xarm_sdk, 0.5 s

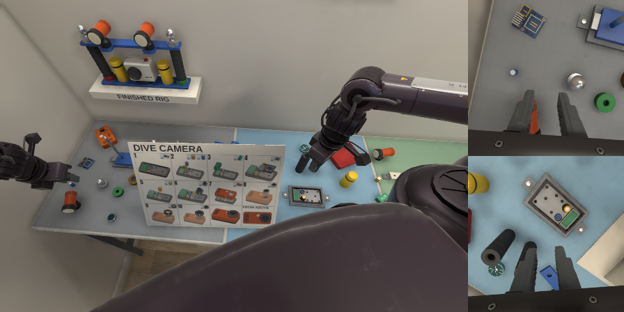R 304 -401 152, 0 0 -100, -26 97 0, 22. L 621 319 101, 26 -10 -96, -36 -93 0, 28. Base. Camera 118 -31 715, 49 -23 -84, -43 -90 0
right.set_servo_cartesian([304.4, -401.4, 152.2, -179.8, -0.3, -165.1])
right.set_gripper_position(166)
left.set_servo_cartesian([621.5, 318.6, 101.4, -179.8, -15.8, -21.1])
left.set_gripper_position(217)
base.move(0.0, 0.0, 0.0)

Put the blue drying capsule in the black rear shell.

right.set_servo_cartesian([304.5, -401.5, 152.0, -179.9, -0.4, -165.1])
left.set_servo_cartesian([663.9, 364.4, 60.4, -179.8, -17.1, -0.4])
base.move(0.0, 0.1, 0.0)
